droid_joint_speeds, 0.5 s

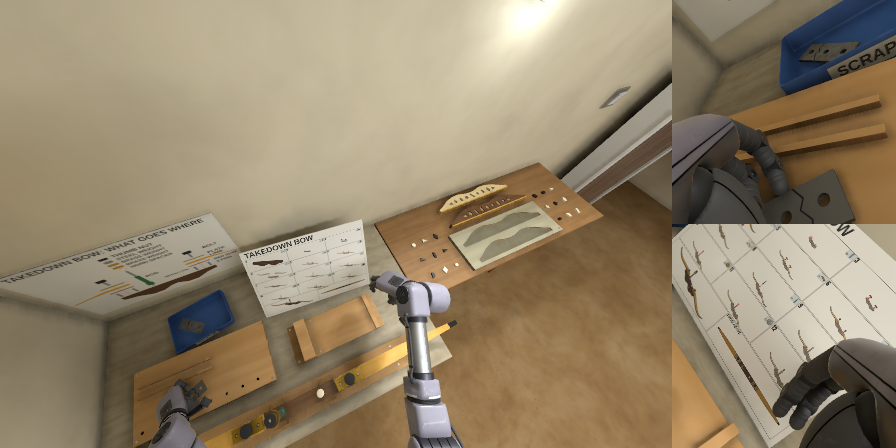R joints 3 -6 96 21 -74 -48, 462 -157 146, 0 0 -100, 69 72 0, 48, tips 15 15 124, 23 78 125, 5 78 125, -11 40 66, -27 38 59. L joints -38 18 83 -36 -34 96, 173 462 19, 0 0 -100, -58 -81 0, 19, tips 15 -22 108, 23 -69 109, 5 -44 74, -11 -40 66, -27 -38 59. Torso joints 719. Base. Head 0 58. Camera 229 0 968, 53 0 -85, 0 -100 0

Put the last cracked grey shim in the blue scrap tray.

[0.00, 0.00, 0.00, 0.00, 0.00, 0.00, 0.50, 0.000, 0.000, 0.000, 0.000, 0.000, 0.000, 0.000, 0.000, 0.000, 0.000, 0.000, 0.000, 0.000, 0.000, 0.000, 0.00, 0.00, 0.00, 0.00, 0.00, 0.00, 0.97, 0.002, -0.010, 0.000, 0.001, 0.010, -0.001, 0.000, 0.000, -0.011, 0.000, 0.000, -0.011, 0.000, 0.000, -0.006, 0.000, 0.000, 0.000, 0.000, 0.00, 0.00]
